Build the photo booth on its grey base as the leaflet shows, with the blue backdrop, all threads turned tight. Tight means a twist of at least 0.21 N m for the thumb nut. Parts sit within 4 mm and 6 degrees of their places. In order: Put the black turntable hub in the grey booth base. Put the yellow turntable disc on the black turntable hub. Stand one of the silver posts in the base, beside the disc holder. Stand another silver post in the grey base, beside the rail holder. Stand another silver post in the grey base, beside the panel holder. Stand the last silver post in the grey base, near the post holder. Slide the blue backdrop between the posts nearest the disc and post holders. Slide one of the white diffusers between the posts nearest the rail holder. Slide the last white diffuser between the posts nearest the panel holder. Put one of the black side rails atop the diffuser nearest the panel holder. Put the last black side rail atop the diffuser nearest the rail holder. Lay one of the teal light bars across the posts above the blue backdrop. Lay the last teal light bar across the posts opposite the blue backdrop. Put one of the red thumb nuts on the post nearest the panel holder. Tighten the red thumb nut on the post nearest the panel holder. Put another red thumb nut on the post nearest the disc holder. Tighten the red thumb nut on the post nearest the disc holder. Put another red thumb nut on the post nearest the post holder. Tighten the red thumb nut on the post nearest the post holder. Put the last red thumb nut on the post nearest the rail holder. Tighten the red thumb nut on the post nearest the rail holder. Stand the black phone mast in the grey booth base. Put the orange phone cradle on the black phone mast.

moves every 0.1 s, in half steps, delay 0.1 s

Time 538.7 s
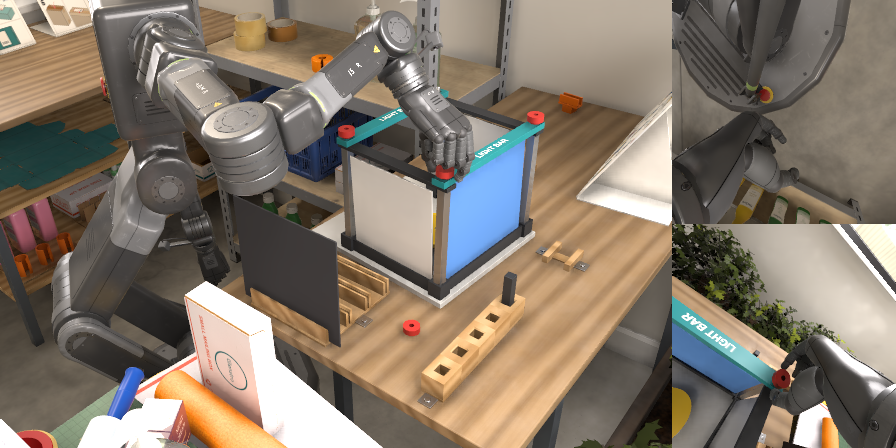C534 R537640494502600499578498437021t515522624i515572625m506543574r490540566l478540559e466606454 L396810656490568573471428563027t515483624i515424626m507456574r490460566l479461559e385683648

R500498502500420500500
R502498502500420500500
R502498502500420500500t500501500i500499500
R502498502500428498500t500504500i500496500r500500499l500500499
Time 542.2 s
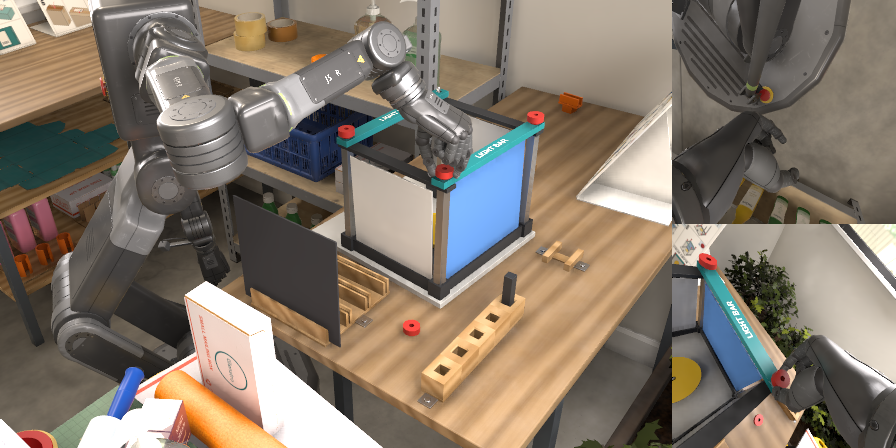C534 R537640494502600500595498468012t514527624i515563625m506545562r490542556l478542551e454600449 L396810656490568573471428563027t515483624i515424626m507456574r490460566l479461559e385683648

R501498504498534500500
R501498504500534502500
R502498502500536500500
R502498502498534500500
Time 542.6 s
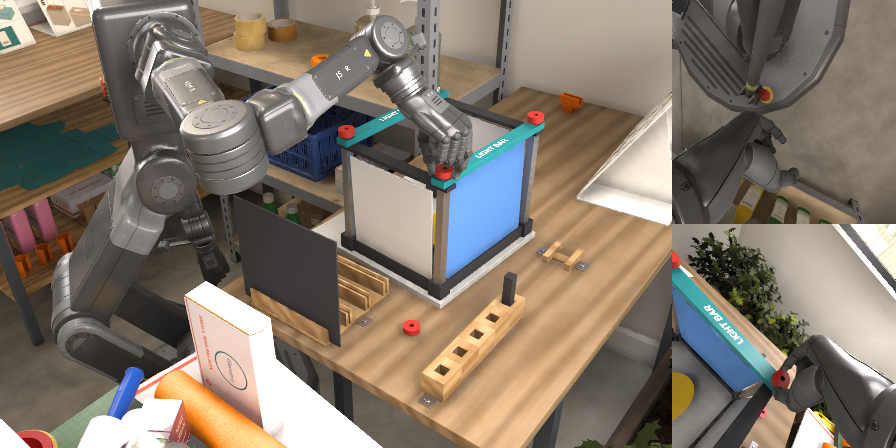C534 R537640494502600499584498447012t513527624i515563625m506545562r490542556l478542551e460603451 L396810656490568573471428563027t515483624i515424626m507456574r490460566l479461559e385683648

R501498504498534500500
R501498504500534502500
R501498504500534502500
R501498504500522500500
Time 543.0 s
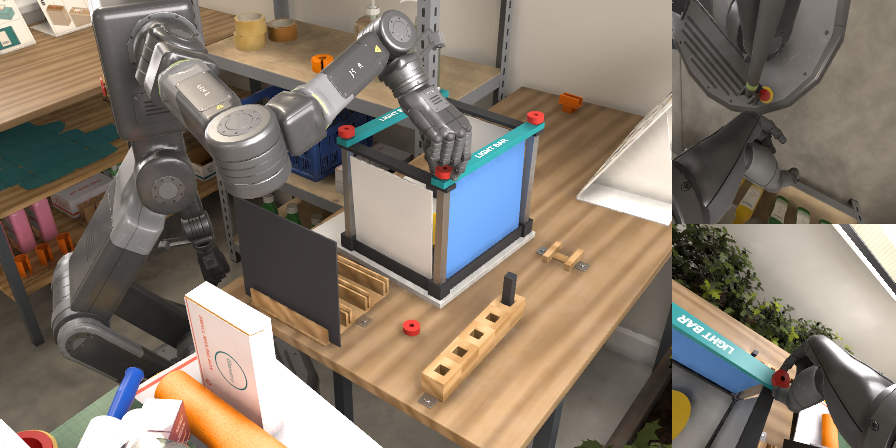C534 R537640494502600499569498428012t513527624i515563625m506545562r490542556l478542551e467607455 L396810656490568573471428563027t515483624i515424626m507456574r490460566l479461559e385683648

R501498504498510500500
Re500494498
Rt508536485r500501499
hold
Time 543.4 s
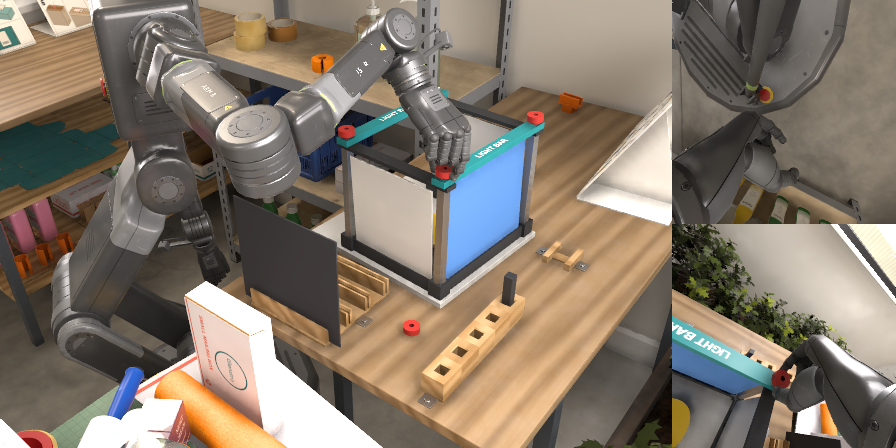C534 R537640494502600498564497423012t513527624i515563625m506545562r490542556l478542551e470608456 L396810656490568573471428563027t515483624i515424626m507456574r490460566l479461559e385683648

hold
R501498504502500500500t503521493i503481493
R501498504502498500500t499502500i500498500
R501498504500488500500t499499500i500501500
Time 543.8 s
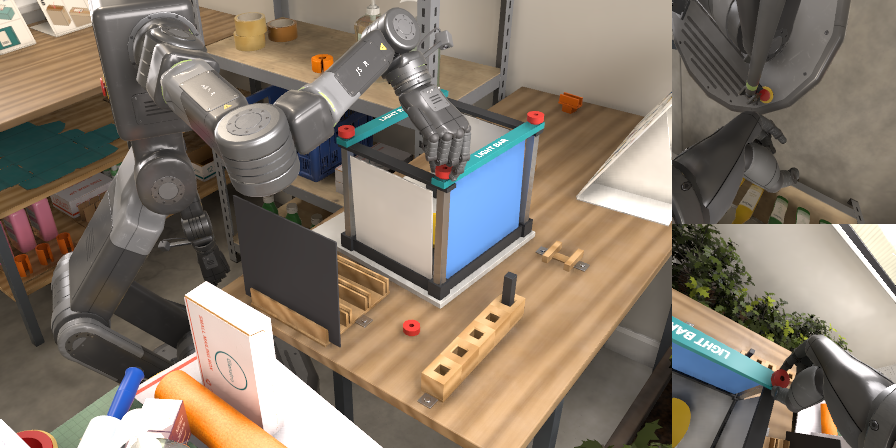C534 R537640494501600499564498423012t515527624i515564625m506545562r490543556l478542551e470607456 L396810656490568573471428563027t515483624i515424626m507456574r490460566l479461559e385683648

R501500504500470500500t499498500i500501500
R502500502500434500500i500501499
R500500502500404500500t500498500i500501500
R498498500500390500500t501495500i501505500m500500502r500498504l500499501
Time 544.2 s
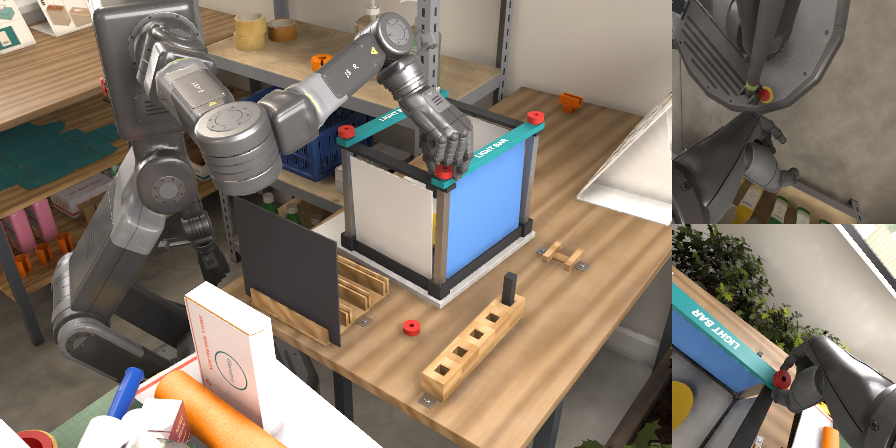C534 R537640495501600499584498446016t514524624i515567625m506545562r490543556l478542551e464605453 L396810656490568573471428563027t515483624i515424626m507456574r490460566l479461559e385684648

R500496502502390500500i500506500m500498507r500499504l501498506
R502496502502396498500t501498500i500504500m500498508r500499507l500499504
R504498503502402498500t501501500i500501500m500499507r500499505l500499503
R504498501502406498500m500501505r500499505l500500502
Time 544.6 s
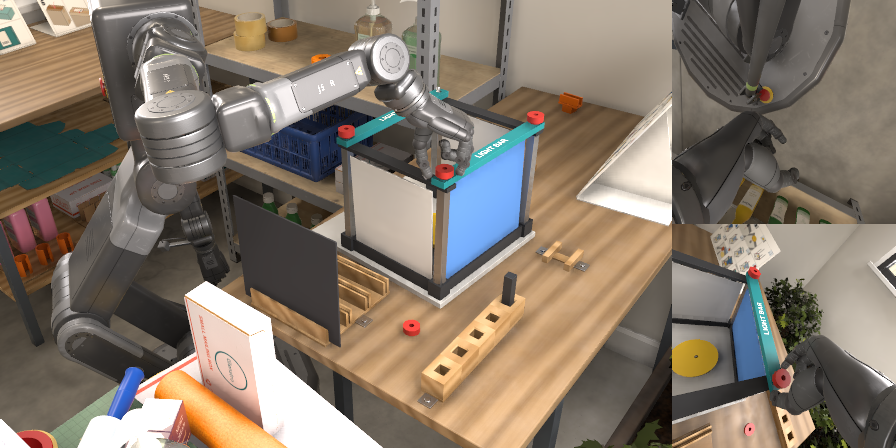C534 R537640495501600500599499516022t515520624i515572625m506543570r490541562l478540555e448597447 L395810656490568573471428563027t515483624i515424626m507456574r490460566l479461559e385684648

R504498501502408498500m500500502r500500502
R501498504502408498500t500501500i501497500m500500502r500500502l500500502
R499500508500402500500l500500502
R496502512500388502500i502496500
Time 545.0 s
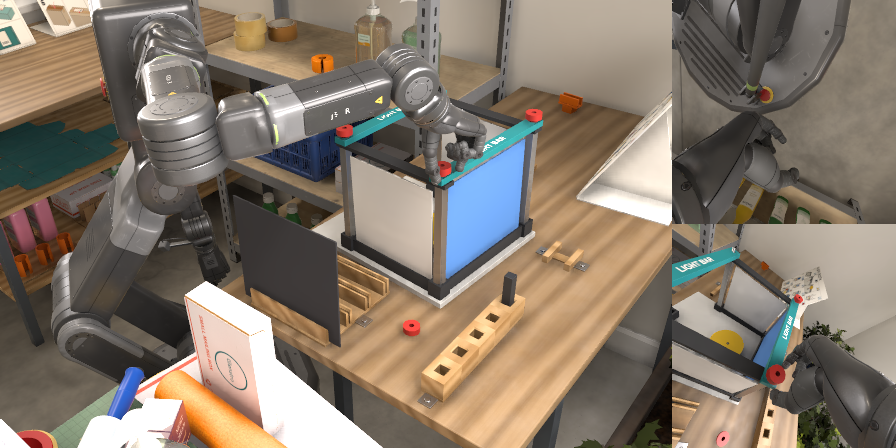C534 R538640493502600502571497570021t515522624i514573626m507543573r490540565l478540557e448597447 L396810656490568573471428563027t515483624i515424626m507456574r490460566l479461559e385684648

R494504513500380502500
R487506519499376504500i502496500l501499501
R482504518499384506500t500505500i501496500e602534554
R482506516497396506500e591522557
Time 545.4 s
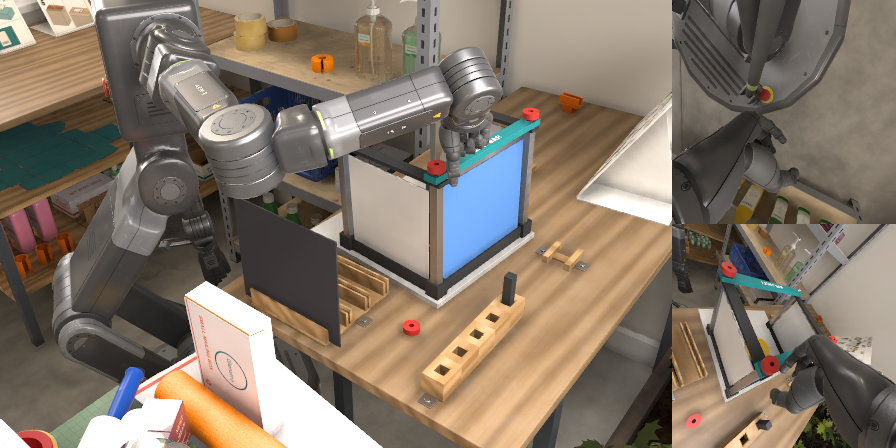C534 R539639494502600504503496600016t515522624i516564624m507543574r490540566l479539559e464605453 L396810656490568573471428563027t515483624i515424626m507456574r490460566l479461559e385683648

R494498503498432502500t500505500i500502500
R500500500498466502500t500503499i500496499
Rt501507498i501491498m500500498r500500498l500501498
Rt501509497i501488497m500500497r500500497l500500497
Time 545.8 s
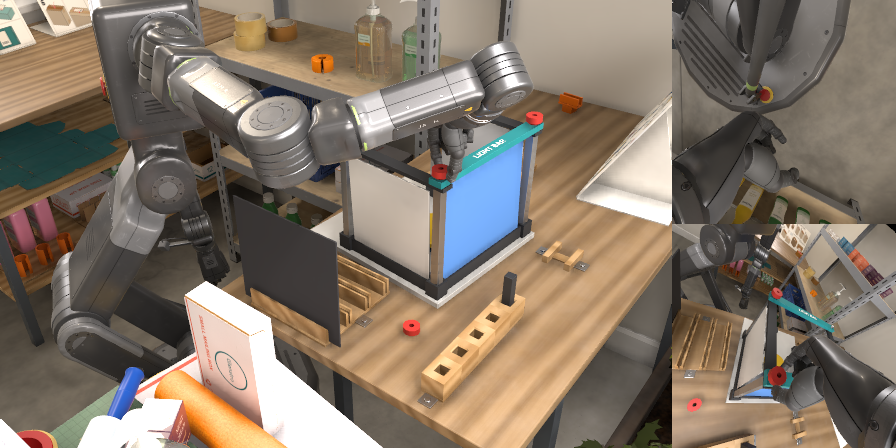C534 R537640495500600503463497593012t515528624i515566625m507543574r490540566l479539559e477608461 L396810656490568573471428563027t515483624i515424626m507456574r490460566l479461559e385683648

Rt500504499i501494499m500500497
R500500502498504502500i501494499m500500497r500500497l501500498
R500500502500516502500t500504499m500500497r500500497l501501498
R500500500500536500500t500506499i500493499m500500497l501501498
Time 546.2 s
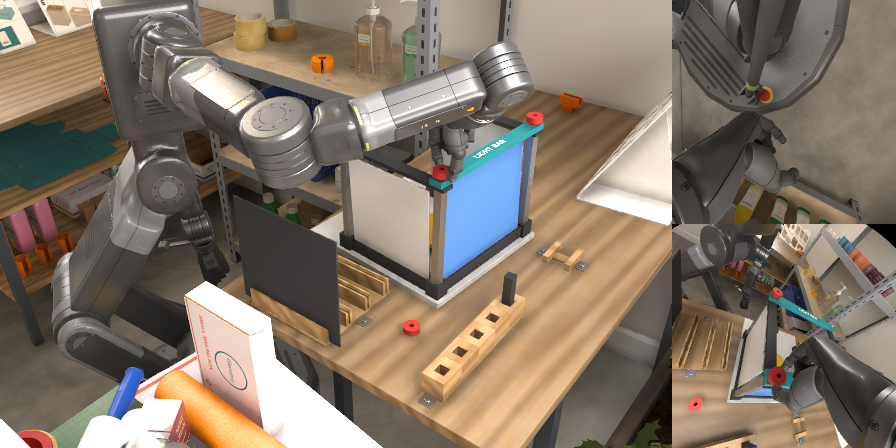C534 R537640495499600503465497593011t515528624i516564625m507543570r490540562l479539556e477608461 L396810656490568573471428563027t515483624i515424626m507456574r490460566l479461559e385683648

R500500500498570500500m500500497r500500497l500500498
R500500500498592500500t502507499i501492498m500500497l500500498
R500498502500584500500t502506499i501493498m500500497r499501497l500500498
R499498504502560500500t502505499i501495498m500501498r499501499l500501499
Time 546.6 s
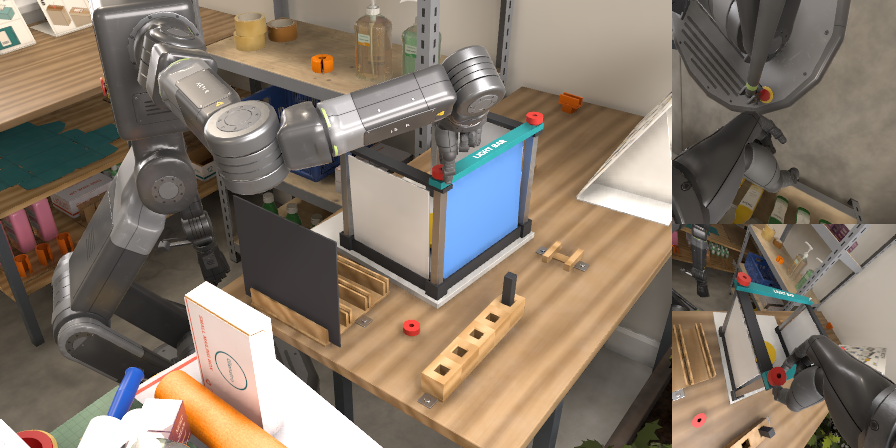C534 R537640494500600502511498599010t514528624i515563625m507543566r491540559l479540553e467605454 L396810656490568573471428563027t515483624i515424626m507456574r490460566l479461559e385683648

R501500504502544500500t502504499i500497499m500501500r499502500
R503500504500540500500t502503500i500498500m500501502r500501501l500500501
R501498504500540500500t502502500m500500503r500500502l500499502
R499498504500540500500i500498500m499500503r500500502l500499502
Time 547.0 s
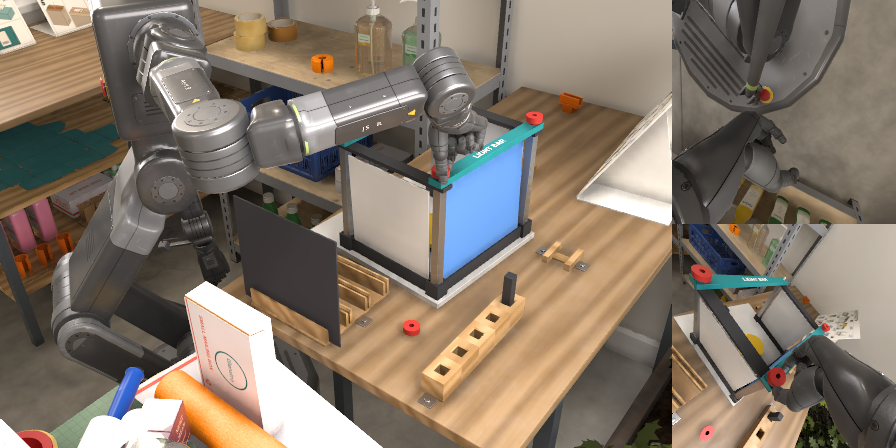C534 R537640494500600502542498591011t514527624i515563625m507544566r490541559l478541553e458602450 L396810656490568573471428563027t515483624i515424626m507456574r490460566l479461559e385683648

R499500504500536500500t503502500i500499500m499499503r500500502l501500502
R499500506500534500500m500500503r500500502l501500502
R499500506500532500500t503501500m500500503r500499502l501500502
R499500506500532500500t502501500r500499502
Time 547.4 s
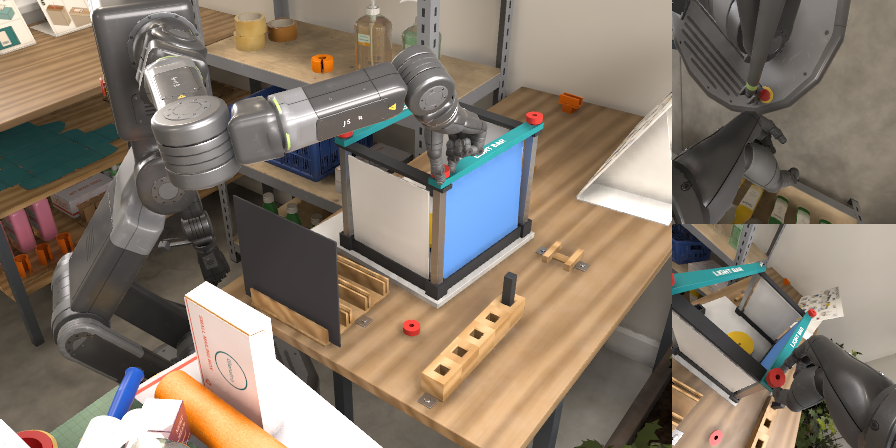C534 R537640494501600502563498578012t512526624i515563625m506543570r490541562l479540556e452599448 L396810656490568573471428563027t515483624i515424626m507456574r490460566l479461559e385683648

R499500506500532500500m500500502r500500502l500500502
R501498506500532500500i500500499
R501498506500534500500r500500501
R501500506500550500500i500501500m500500501e482496496
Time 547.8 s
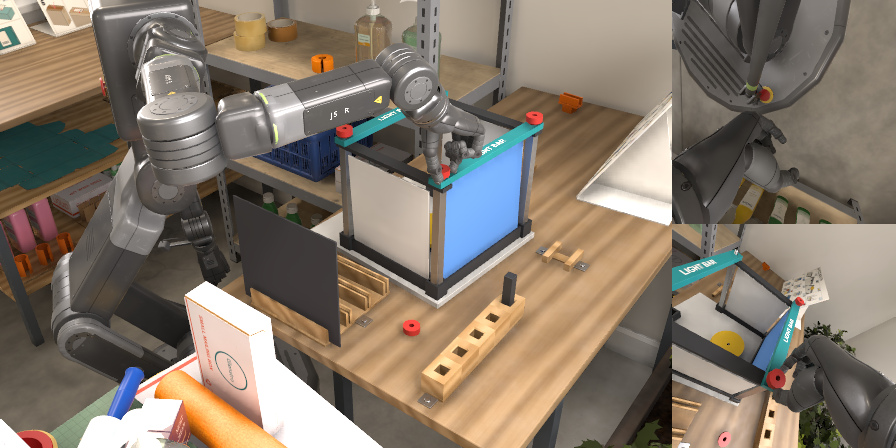C534 R537640494502600502578498562012t511526624i515563625m507544572r490541564l479540558e448597447 L396810656490568573471428563027t515483624i515424626m507456574r490460566l479461559e385683648

R499500508500572500500t505502500i500503501m500500502r500500502l500500501
R499500508500588502500t506503500r500500502
R499500510500584502500t508503500
R503500510500552500500t509504500l500499501
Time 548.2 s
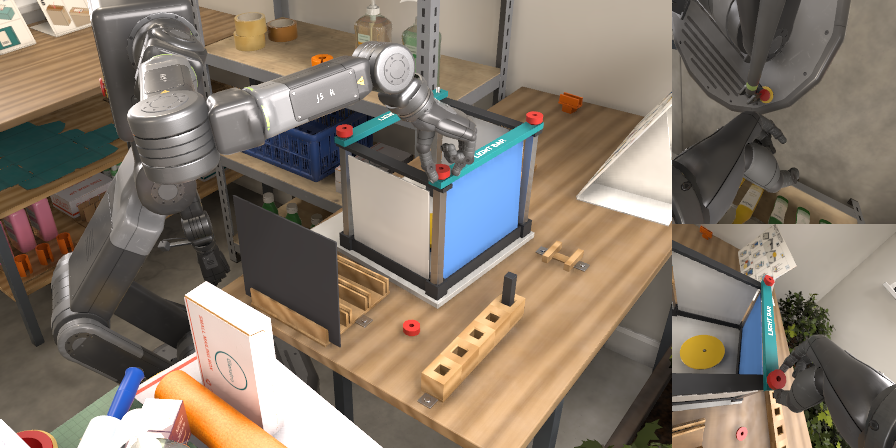C534 R537640494501600501598499519014t509526624i515565626m507544574r490540566l478540559e446596447 L396810656490568573471428563027t515483624i515424626m507456574r490460566l479461559e385684648

Rt510504500
R503500510500504500500t511505500
R503500510t512506500
Rt513506500l501500500
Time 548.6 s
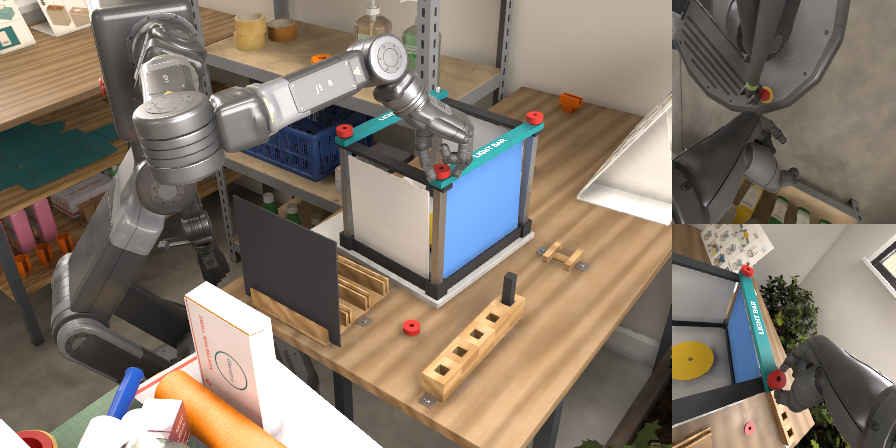C534 R537640493502600500600498503014t510526624i515566626m507544574r490540566l478539560e448597447 L396810656490568573471428563027t515483624i515424626m507456574r490460566l479461559e385684648

R501498504t514506500
R501498504500500500500t514506499
Rt514506499
R505500511t513506499
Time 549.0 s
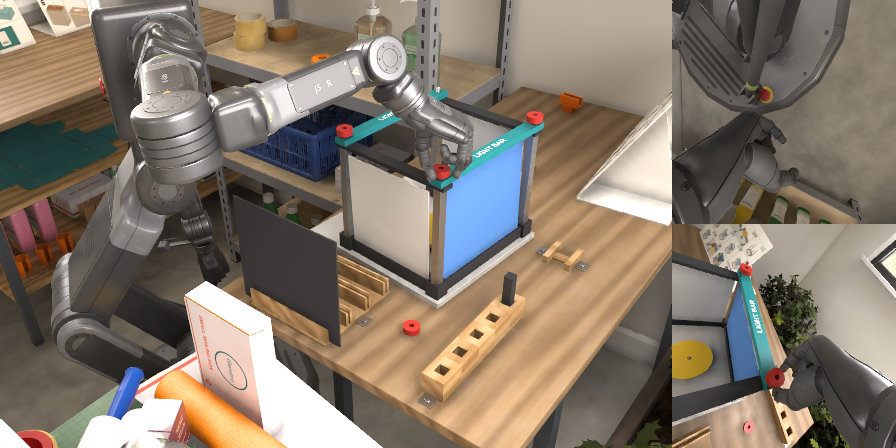C534 R536640492502600500600498503013t514527625i515566626m507544574r490540566l479539560e447597447 L396810656490568573471428563027t515483624i515424626m507456574r490460566l479461559e385684648

hold
R501498504500500500500t512507498
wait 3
Rt509504499i499502500
Rt509497499i500507500
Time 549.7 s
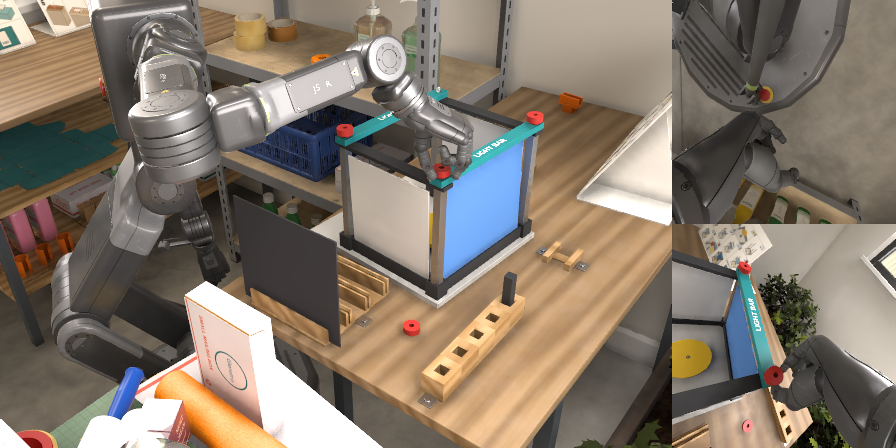C534 R536640492502600500600499503011t517528624i515566626m507544574r490540566l479539560e447596447 L396810656490568573471428563027t515483624i515424626m507456574r490460566l479461559e385684648

Rt509492499i500510500
Rt508491499
Rt504494500
Rt496496501
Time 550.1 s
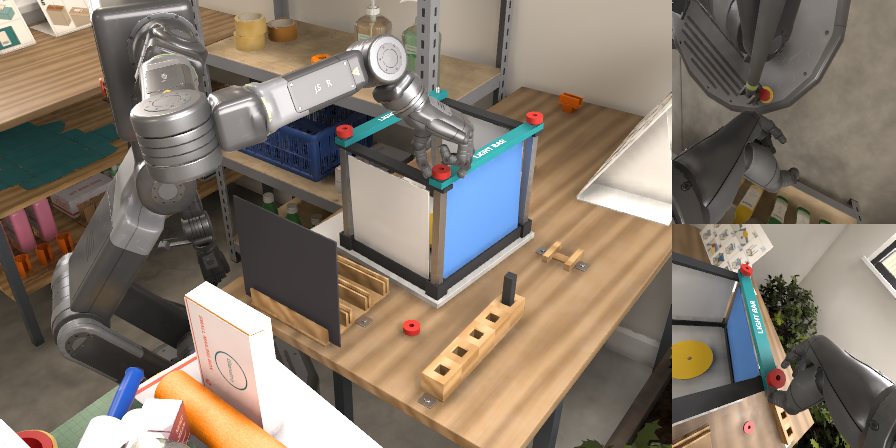C534 R536640493502600500600498503024t524521623i515575626m507544574r490540566l479539560e447596447 L396810656490568573471428563027t515483624i515424626m507456574r490460566l479461559e385684648

Rt492498501
Rt492500501
Rt495501500
hold
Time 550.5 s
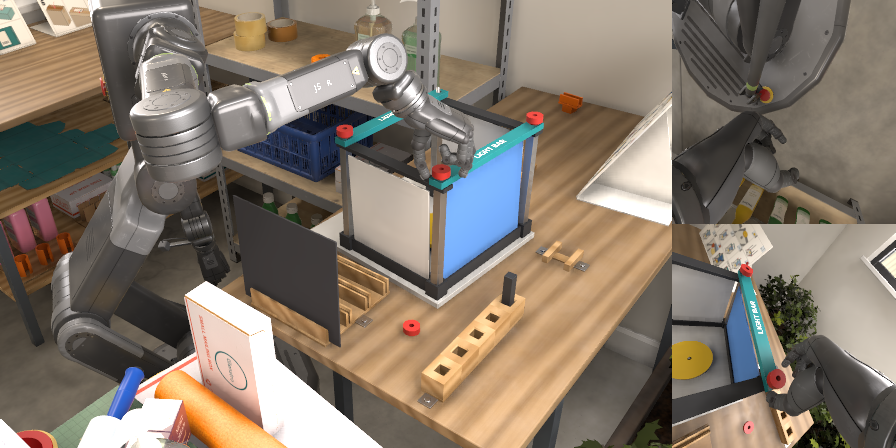C534 R536640493502600500600498503028t518517625i515576626m507544574r490540566l479539560e447596447 L396810656490568573471428563027t515483624i515424626m507456574r490460566l479461559e384684648

Rt499500500
hold
R501500506
R498500516500496500500
R497500522500490498500
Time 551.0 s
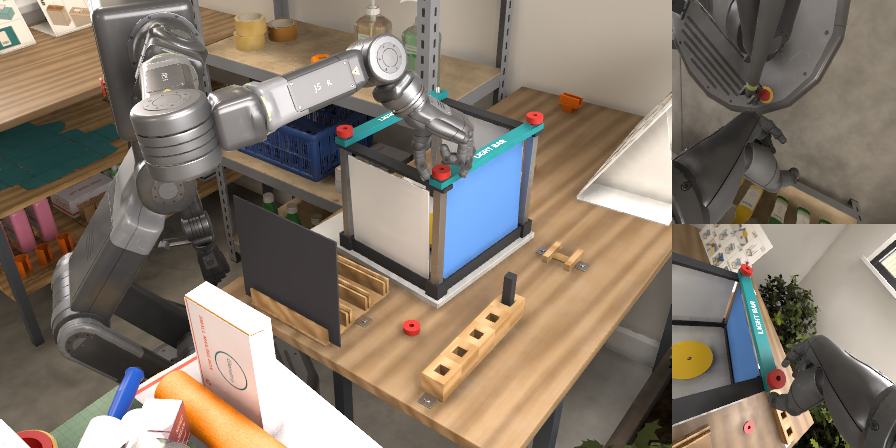C534 R536640493502600500600498503028t516517625i515576626m507544574r490540566l479539560e447596447 L396810656490568573471428563027t515483624i515424626m507456574r490460566l479461559e385684648

R498500516500482498500
R501500506500478500500t500505500i500495500
R502498502500478500500
R502498502500482500500t500505500i500495500
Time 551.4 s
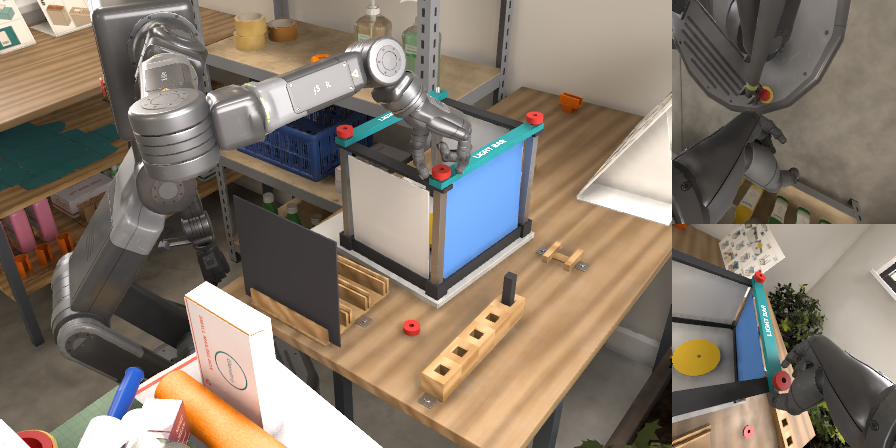C534 R536640495502600501599498515024t516519625i515573626m507544574r490540566l479539560e446596447 L396810656490568573471428563027t515483624i515424626m507456574r490460566l479461559e385684648

Rt500507499i501493499r500500499l500500499
Rt499501500i499499500r500499500l500501500
Rt499500500i499501500r500499500l500500501
Rr500500501l500500501
Ri500501500
